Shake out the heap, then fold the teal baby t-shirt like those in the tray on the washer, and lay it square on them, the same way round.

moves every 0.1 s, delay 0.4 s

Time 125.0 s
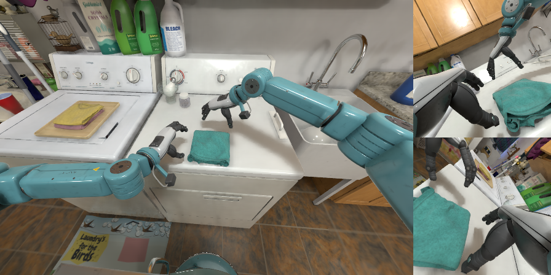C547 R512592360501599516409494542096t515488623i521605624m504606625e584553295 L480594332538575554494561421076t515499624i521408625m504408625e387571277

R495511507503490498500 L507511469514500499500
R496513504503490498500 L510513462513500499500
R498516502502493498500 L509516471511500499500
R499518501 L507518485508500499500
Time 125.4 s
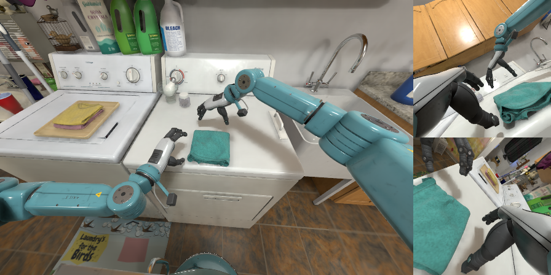C547 R508595366502598520404497527096t515488623i521605624m504606625e576553297 L480596326539561568495576435076t515499624i521408625m504408625e387577273

R499518501 L507519496e510510500
R500518500 L506518500e508506503
R500513500 L504514501
R500508500 L502510501
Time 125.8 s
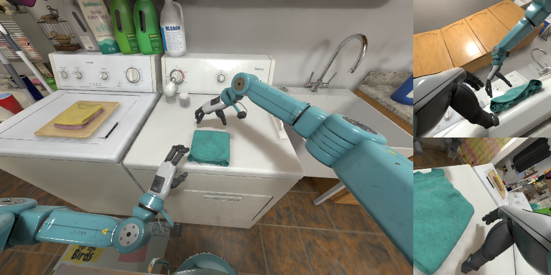C547 R507601368502597524401498514096t515488623i521605624m504606625e570556297 L484601314540547579496587450076t515499624i521408625m504408625e391588267

hold
hold
R500500500
L500500500
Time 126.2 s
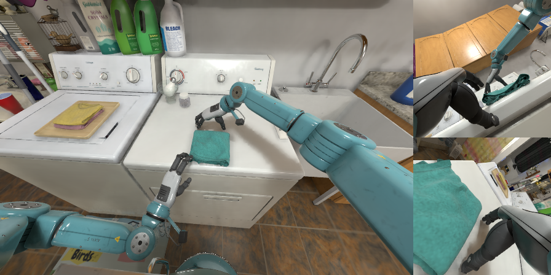C547 R506608368502597524401499513096t515488623i521605624m504606625e568559297 L486608313541544580496588453076t515499624i521408625m504408625e395592267

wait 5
R500500498
R500500496
R500500494
R499500492
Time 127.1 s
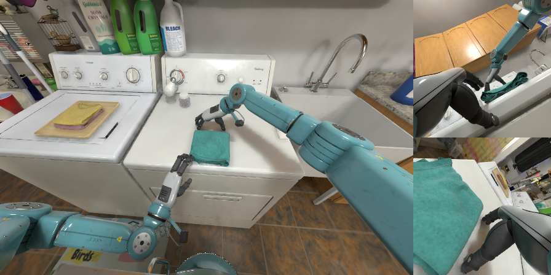C547 R506609368502597524401499513096t515488623i521605624m504606625e568560297 L486610313540545580496588453076t515499624i521408625m504408625e395592267

R498500489
R499500488
R499500488e512498498
R499500488
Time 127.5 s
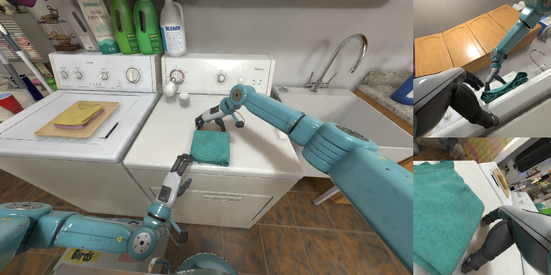C547 R506609366502597524401499513096t515488623i521605624m504606625e570560296 L486610313540545580496588453076t515499624i521408625m504408625e395592267

R499500488
R500501488
R499500488
R499500489
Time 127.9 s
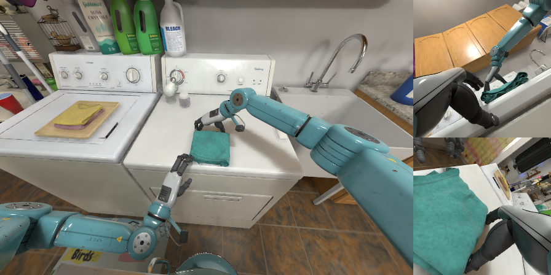C547 R506609361502597524401499513096t515488623i521605624m504606625e575561295 L486610313540544580496588453076t515499624i521408625m504408625e395592267

R499500489
R500500490
R500500492
R499500495
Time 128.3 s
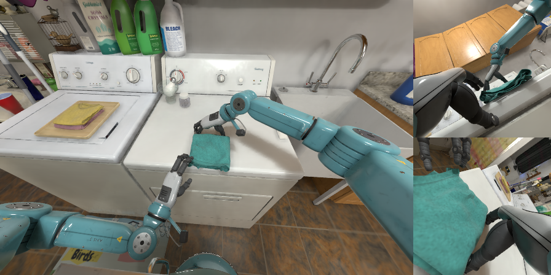C547 R505609356502597524401499513096t515488623i521605624m504606625e579561294 L486610313540545580496588453076t515499624i521408625m504408625e395592267

hold
hold
hold
hold
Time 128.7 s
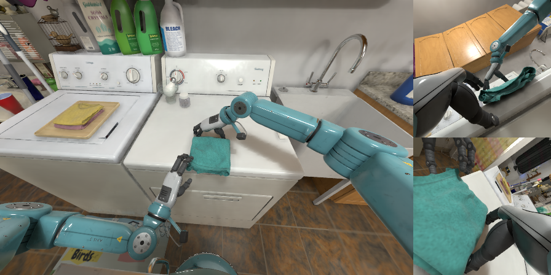C547 R505609352502597524401499513096t515488623i521605624m504606625e582561294 L486610313540545580496588453076t515499624i521408625m504408625e395592267

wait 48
R500500498
R500500496
R500500495
R500500494
R499500494
R499500495
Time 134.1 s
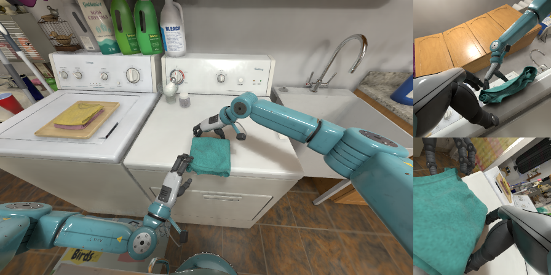C547 R505609352502597524401499513096t515488623i521605624m504606625e582561293 L486610313540545580496588453076t515499624i521408625m504408625e395592267

hold
hold
hold
hold
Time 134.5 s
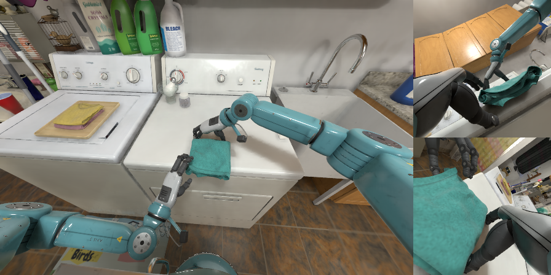C547 R505609350502597524401499513096t515488623i521605624m504606625e584562293 L486610313540545580496588453076t515499624i521408625m504408625e395592267

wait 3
R500498501t500510502i500496501m500496500
R500495502t500511502i500490501m500490500
R500491504i500488501m500488500
R501487506t500505500i500496500m500495500
R502482504500503501500t500504500i500497500m500495500
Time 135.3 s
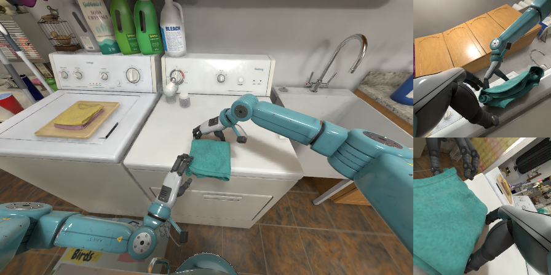C547 R505609349502597524401499513096t515488623i521605624m504606625e584562293 L486610313540545580496588453076t515499624i521408625m504408625e395592267

R504478501500507502500t500511501i500493501
R506477498500510502500t500501500i500499500m500498500
R508479497501512503500t500507500i500497500m500498500e516488497
R509485495501514504500t501516499i500491500m500494500
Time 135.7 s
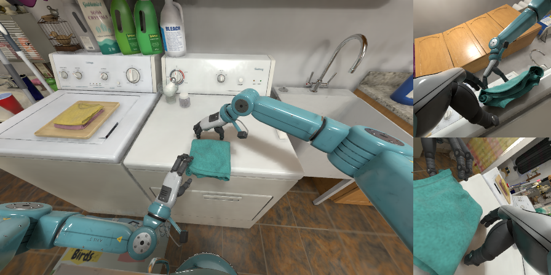C547 R505604351502597524401499514080t515499625i521594626m504595625e583560293 L486610313540545580496588453076t515499624i521408625m504408625e395592267

R511491494501515504500t500497500i500501500m499500500
R512495492501515504500m500502500
R513497491502516504500t500488499i500507499
R513497490502516504500t500495499
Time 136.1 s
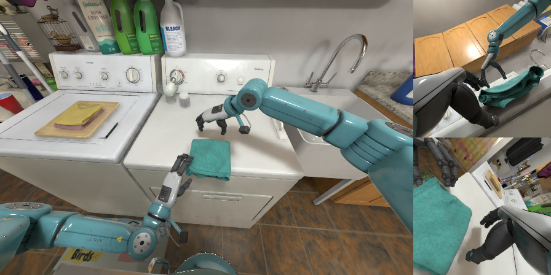C547 R508595350502597525404495529069t515507625i521590626m504592625e588555293 L486610313540545580496588453076t515499624i521408625m504408625e395592267

R513497489502516505500
R512497489501516505500
R512498489501516505500
R511498489502516504500
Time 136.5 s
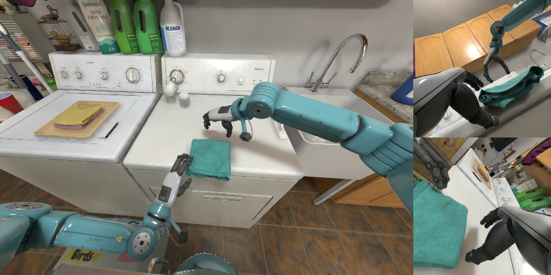C547 R513593346502596527414488550075t515502625i521592626m504592625e596555289 L486610313540544580496588453076t515499624i521408625m504408625e395592267

R510499489502516504500
R508499490502516504500
R507500490501516505500e502506497
R506500491502514508500
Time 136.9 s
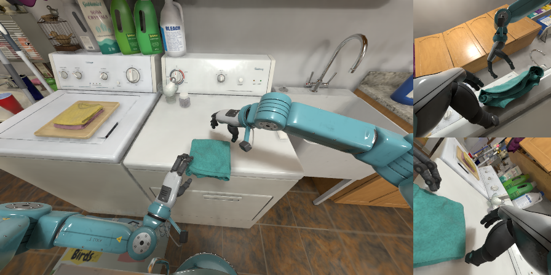C547 R518592342501596528429481568076t515501624i521593625m504592625e602558285 L486610313540544580496588453076t515499624i521408625m504408625e395592267

R506501492503511510500
R506501493504510512500
R505501493504510513500
R505502493504510513500
